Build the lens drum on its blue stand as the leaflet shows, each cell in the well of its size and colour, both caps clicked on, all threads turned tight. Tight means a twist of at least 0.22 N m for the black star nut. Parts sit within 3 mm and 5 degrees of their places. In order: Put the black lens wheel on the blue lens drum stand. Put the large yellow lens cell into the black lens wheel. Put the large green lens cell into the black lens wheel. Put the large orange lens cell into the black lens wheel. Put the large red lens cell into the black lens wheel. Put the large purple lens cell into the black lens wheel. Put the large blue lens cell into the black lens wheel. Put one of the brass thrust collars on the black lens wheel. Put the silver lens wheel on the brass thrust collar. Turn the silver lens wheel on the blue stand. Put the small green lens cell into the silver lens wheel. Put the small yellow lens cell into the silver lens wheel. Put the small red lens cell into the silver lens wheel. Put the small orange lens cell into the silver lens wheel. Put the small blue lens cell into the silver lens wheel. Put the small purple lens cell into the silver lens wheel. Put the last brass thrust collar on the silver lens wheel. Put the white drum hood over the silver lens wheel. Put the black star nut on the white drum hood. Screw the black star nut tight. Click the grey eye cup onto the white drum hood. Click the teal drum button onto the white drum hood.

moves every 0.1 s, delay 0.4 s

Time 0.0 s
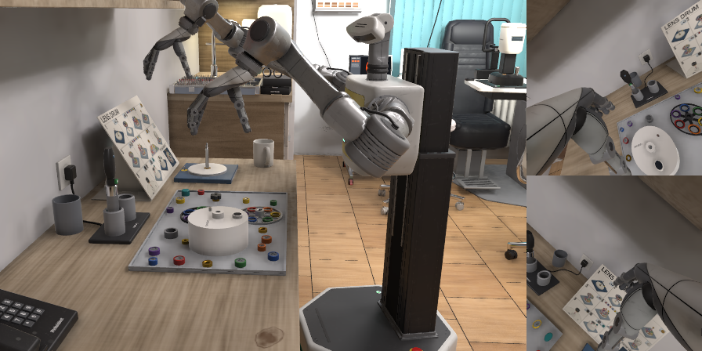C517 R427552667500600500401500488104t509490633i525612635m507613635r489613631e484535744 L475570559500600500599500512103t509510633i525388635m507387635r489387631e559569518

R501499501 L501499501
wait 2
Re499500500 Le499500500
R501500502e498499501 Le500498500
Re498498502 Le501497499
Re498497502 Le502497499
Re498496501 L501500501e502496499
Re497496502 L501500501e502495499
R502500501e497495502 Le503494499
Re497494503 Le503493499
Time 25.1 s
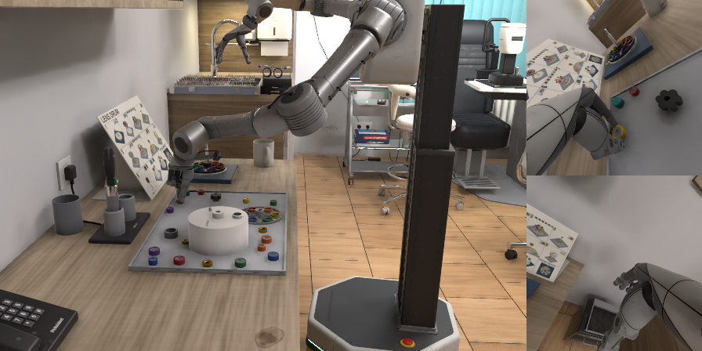C517 R469552791500600500404500526104t509490633i525612635m507613635r489613631e563497839 L437640636485599495531500405011t515470634i517432635m507453577r489457569e525562576

L497478526500497500500t501486496i503515495m500500497r500499497
L495483539500493500500t501486496m500500497r500499497
L494489549500490500500t501486496m500500497r500499497
L493493554499486500500t501486496m500499497r500499498
L493494556499484500500t501486496
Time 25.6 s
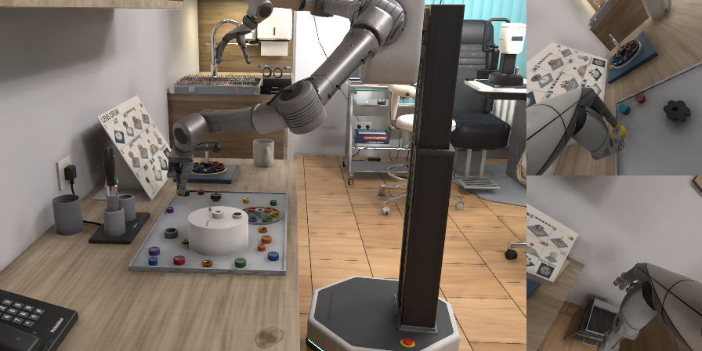C517 R470552791500600500404500526104t509490633i525612635m507613635r489613631e563497839 L437634640485599495532500405010t515469633i516431635m507453573r489456564e524560576

L494495556499482500500t501486496m500499498r500498499
L495496556500481501500t501485496
L495495555499480501500t501485496i501514496
L496495555499479501500t501485496
L499495556499479500500t501485496
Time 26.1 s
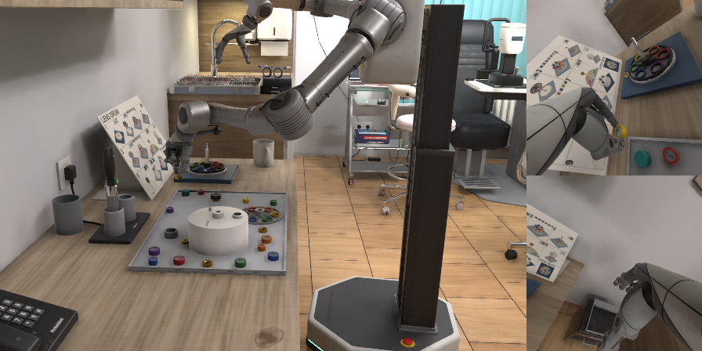C517 R469552791500600500404500526104t509490633i525612635m507613635r489613631e563497839 L432629662487599491550499413011t515469634i517432635m507452568r489455561e518567590

L501495556499480501500t501486496
L504495555499481501500t501486496
L508496554499483501500t501486496
L515496550499485500500t501486496
L522497543499488500500t501486496
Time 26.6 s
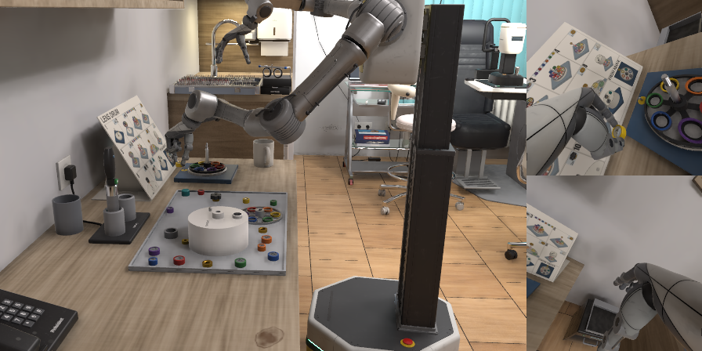C517 R469552791500600500404500526104t509490633i525612635m507613635r489613631e563497839 L429627693493599486579497439011t515469634i516431635m507452567r489453560e515577618

L530499530500492500500t501486496
L533502517500495501500t501486496
L528507505t501486496e512510501
L520511500t501486496
L510508498t501486496
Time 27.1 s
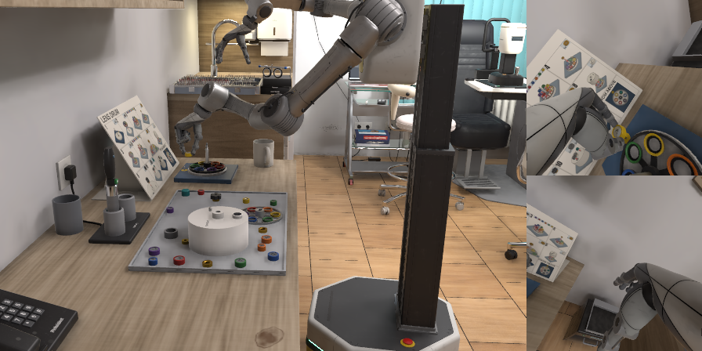C517 R469552791500600500404500526104t509490633i525612635m507613635r489613631e563497839 L433625716497599484592496461011t515469633i516431635m507452567r489453560e515579647

L504503499t501486496
Lt501486496
Lt501486496
Lt501486496
Lt501486496
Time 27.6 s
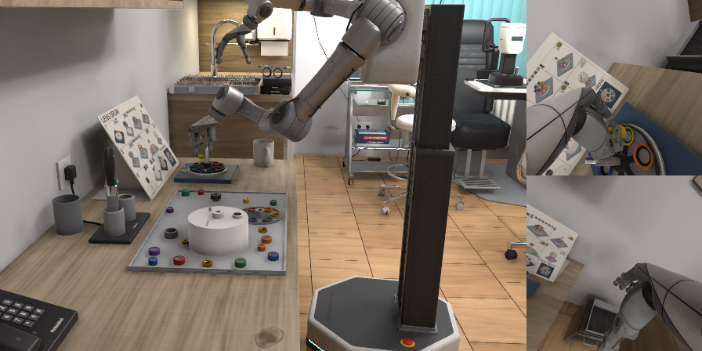C517 R470552791500600500404500526104t509490633i525612635m507613635r489613631e563497839 L444629721497599484594497465011t515469633i516431635m507452567r489453560e521584648

L501499498t501486496
L501499497t501486496
Lt501486496
Lt501486496
Lt501486496
Lt501486496
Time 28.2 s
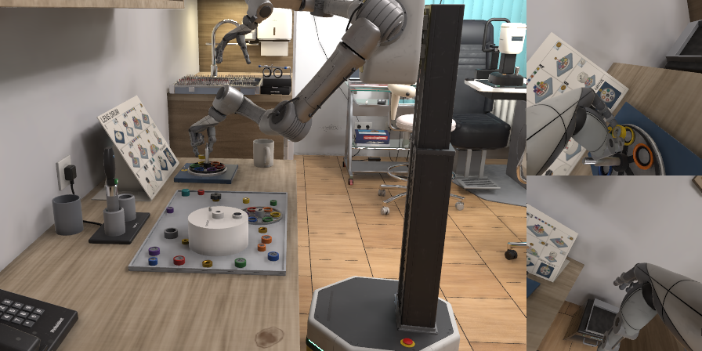C517 R470552791500600500404500526104t509490633i525612635m507613635r489613631e563497839 L445629721497599484594497465011t515469633i516431635m507452567r489453560e521584648

L501501499t501486496
L503505499501500502500t501486496
L504509499t501486496
L503509499t501486496
L501507499500500501500t501486496
L500505499t500486496
L500503499t500486496
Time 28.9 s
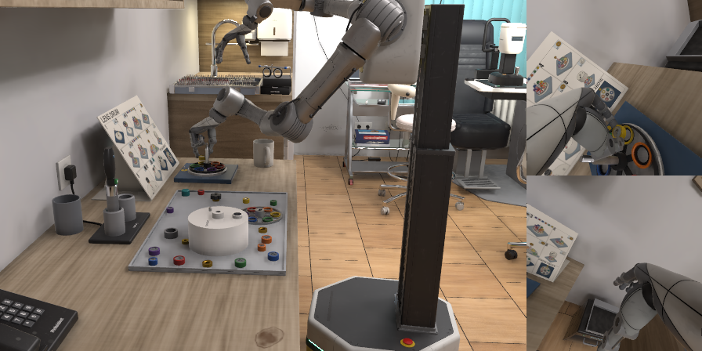C517 R469552791500600500404500526104t509490633i525612635m507613635r489613631e563497839 L445630721496599484594498465011t515469634i516431635m507452567r489453560e522584648

L500501498t500486496
L501500498t500486496
L502499500t500486496
Lt500493499i501508498
L501499499t500501500i500501500
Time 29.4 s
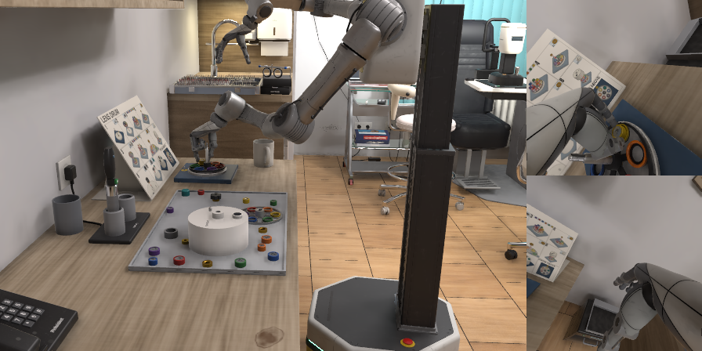C517 R470552791500600500404500526104t509490633i525612635m507613635r489613631e563497839 L445634721495599484594499465011t515469633i516431635m507452567r489453560e523585648

Li500499500
L500498498
Lt500500499i500499500
Lt500501500i500499500
L501498499t499503500i500497500
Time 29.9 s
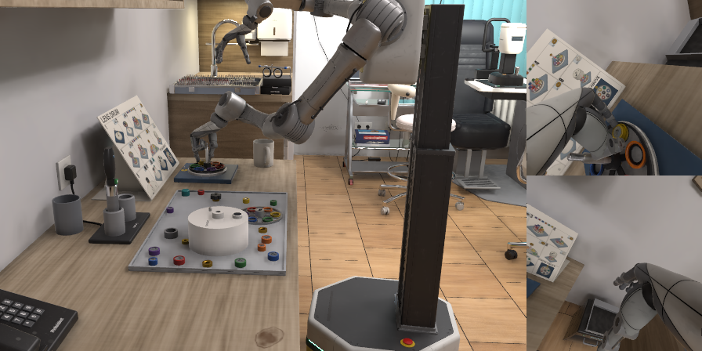C517 R470552791500600500404500526104t509490633i525612635m507613635r489613631e563497839 L445634721495599484594499465012t515470634i516431635m507452567r489453560e524585648

hold
Lt500501500i500497500m500500501r500501501
L501493499m500501506r500502505
L501481499t500500501m500500507r500503507
L501466498t500502501i500498500m500500506r500502507e485490494
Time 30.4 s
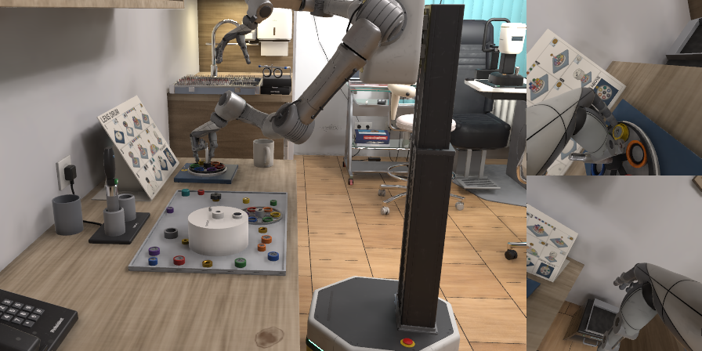C517 R469552791500600500404500526104t509490633i525612635m507613635r489613631e563497839 L445634721495599484594499465015t515472633i516428636m507452567r489453560e524585648

L501455497m500499504r500501506e476483489
L502451491m500500502e470478482
L503450483m500500502
L506456471500499499500m500500502r500500501
L508466459m500500502
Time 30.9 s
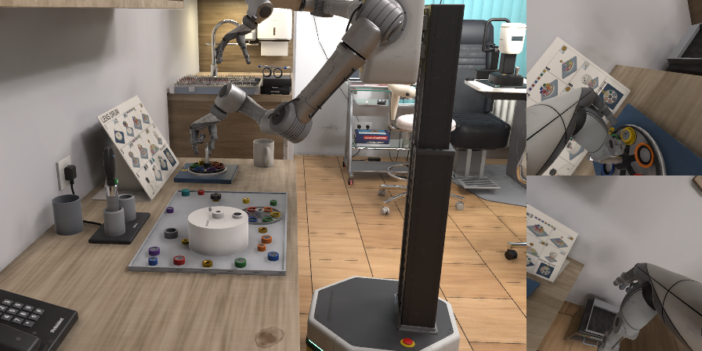C517 R470552791500600500404500526104t509490633i525612635m507613635r489613631e563497839 L445624721494599484594500465019t515474634i516424636m507452575r489456568e522584646

L510478450500498499500m500500502
L510488445500497499500
L510497443501496499500m500500502
L510502442501496499500
L511505442501496499500m499501501
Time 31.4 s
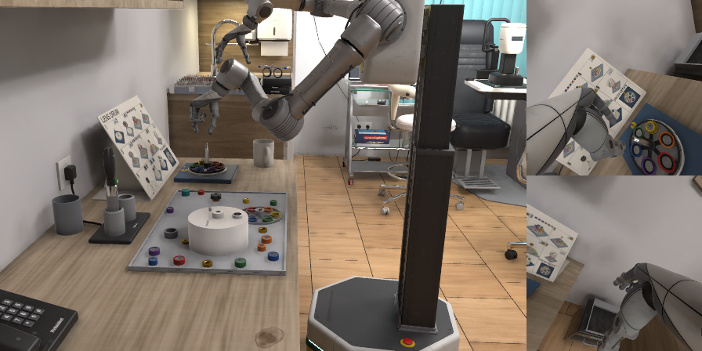C517 R469552791500600500404500526104t509490633i525612635m507613635r489613631e563497839 L448604710494599485594500466021t514475634i516423636m507452578r489457571e514579633

L511505442500496499500
L510504443500495499500
L510503443501495499500
L511502443501495499500
L511501443501495499500
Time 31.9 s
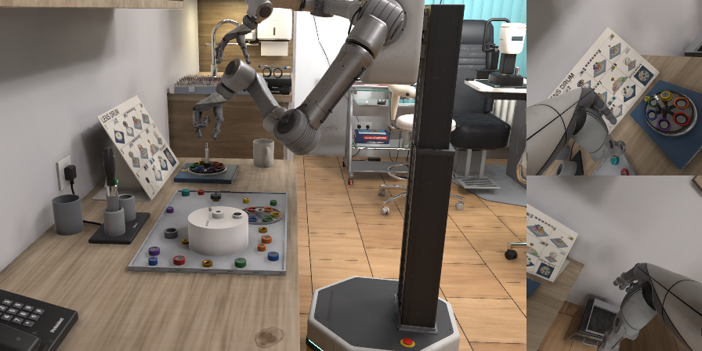C517 R469552791500600500404500526104t509490633i525612635m507613635r489613631e563497839 L454603680496599488596501472020t514475634i516423636m507453580r489457571e524584611

L510499443501495499500
L510498443501495499500e527489459
L510497443502495500500
L511496444502495500500
L511496444501494499500
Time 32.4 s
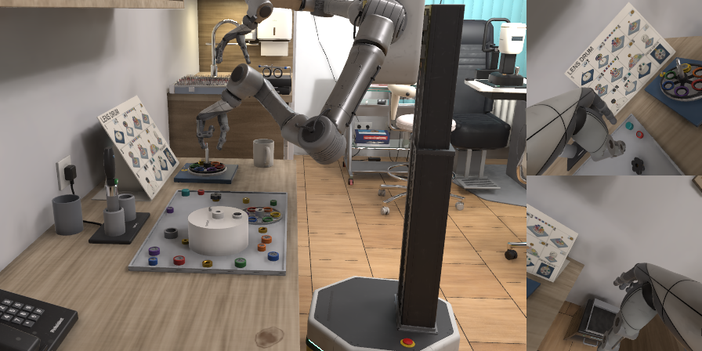C517 R470552791500600500404500526104t509490633i525612635m507613635r489613631e563497839 L460604654498599489598500480020t514475634i516423636m506453580r489457571e539584590

L511496444501494499500
L510497444501495500500
L510499444501495500500
L511502444501495500500
L511503444502495500500
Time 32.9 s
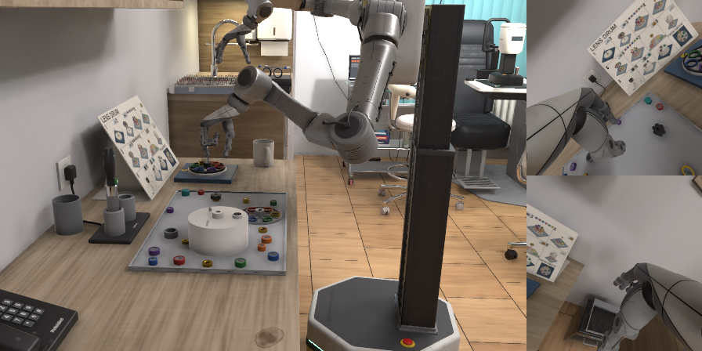C517 R470552791500600500404500526104t509490633i525612635m507613635r489613631e563497839 L467602622500600493599500490020t514475634i516423636m506453580r489457571e556578571

L511505445502495500500
L510507445501495500500
L510510445501495500500
L510512445501495500500
L511513446501495501500
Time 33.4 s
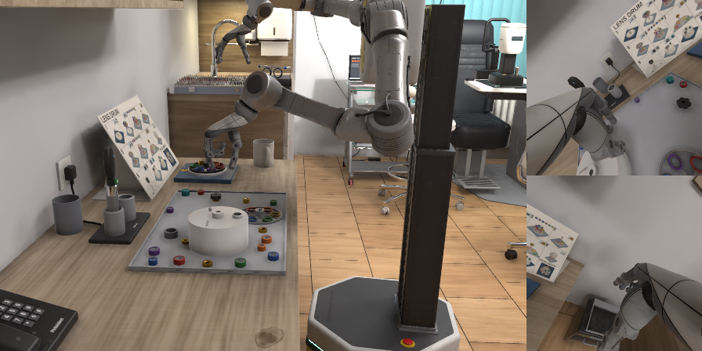C517 R469552791500600500404500526104t509490633i525612635m507613635r489613631e563497839 L473603597500600496600500497020t514475634i516423636m506453580r489457571e575569558

L511514446500496501500
L510517447500497501500
L510519448500497500500
L510521449500497500500
L510524450500497500500
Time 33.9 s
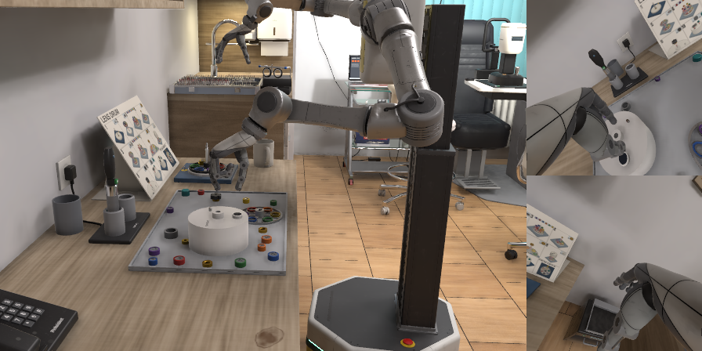C517 R469552790500600500404500526104t509490633i525612635m507613635r489613631e563497839 L479609566500600499600500506020t514475634i516423636m506453580r489457571e590562552

L508527455500498501500
L507530463
L506529474
L504525486
L502517494
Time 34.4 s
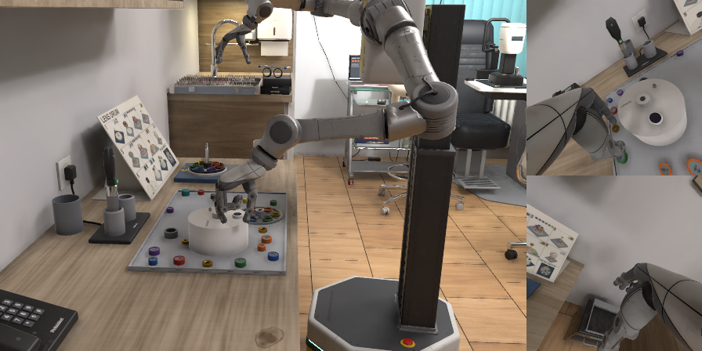C517 R469552790500600500404500526104t509490633i525612635m507613635r489613631e563497839 L485621540500600500599499511020t514475634i516423636m506453580r489457571e596557550

L501508499
hold
hold
hold
hold
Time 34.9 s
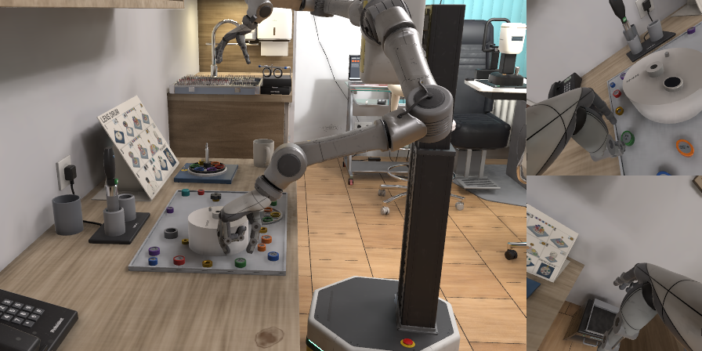C517 R469552790500600500404500526104t509490633i525612635m507613635r489613631e563497839 L487633530500600500599500511020t514475634i516423636m506453580r489457571e594559551

hold
L501498502
hold
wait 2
L503501502
L505503503
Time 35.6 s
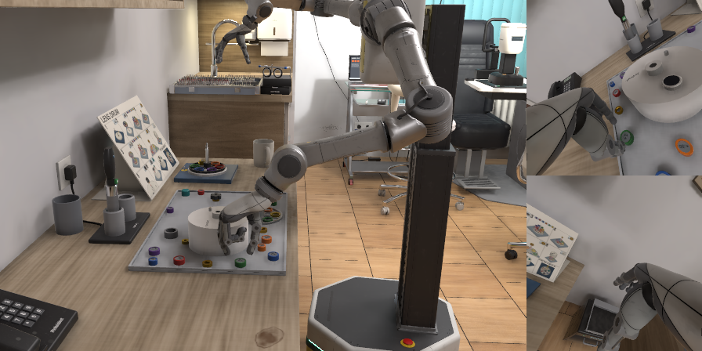C517 R469552790500600500404500526104t509490633i525612635m507613635r489613631e563497839 L487634530500600500599500511020t514475634i516423636m506453580r489457571e595559551

L504506503
L502509501
L501510500
L501510500t501497500i500502500
L501508501t501494500i500506500
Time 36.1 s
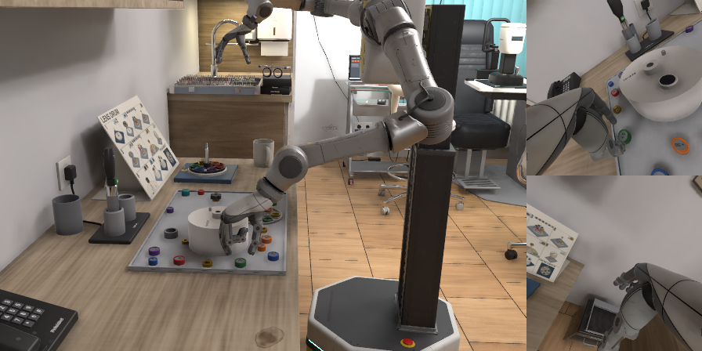C517 R469552790500600500404500526104t509490633i525612635m507613635r489613631e563497839 L488635531500600500599500511020t514475634i516423636m506453580r489457571e595560552

L501505501
Lt501495500i500506500
L501500500t501496500i500506500
Lt500498499i500504499
Lt501492497i501509497m500500498r500500498
